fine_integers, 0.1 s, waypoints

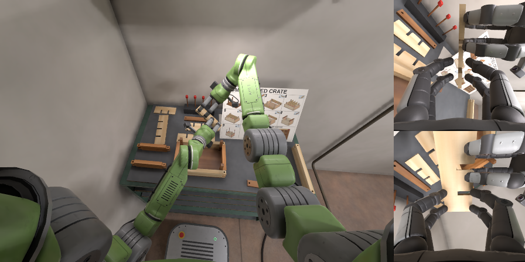R 609 20 260, -17 55 -82, -88 30 38, 42, tips 18 -30 145, 18 28 145, -18 28 145, -18 -33 146. L 555 -16 227, 88 -30 -38, 17 -54 82, 21, tips 19 19 147, 18 -19 146, -18 -19 147, -18 19 147. Base. Head 6 54. Camera 106 7 802, 58 6 -81, 10 -100 0
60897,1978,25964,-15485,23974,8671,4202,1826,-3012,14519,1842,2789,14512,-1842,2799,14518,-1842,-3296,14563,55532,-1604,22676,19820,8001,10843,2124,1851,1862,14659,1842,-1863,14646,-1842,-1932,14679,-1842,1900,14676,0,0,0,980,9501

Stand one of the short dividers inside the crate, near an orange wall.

60907,2026,25913,-15484,23977,8668,2703,1840,-1059,13884,1842,-76,13425,-1842,-163,13357,-1842,-197,13534,55561,-1532,22686,19865,8060,10821,1295,1851,1362,14659,1842,-1363,14646,-1842,-1432,14679,-1842,1400,14676,41,9,-1,912,9445
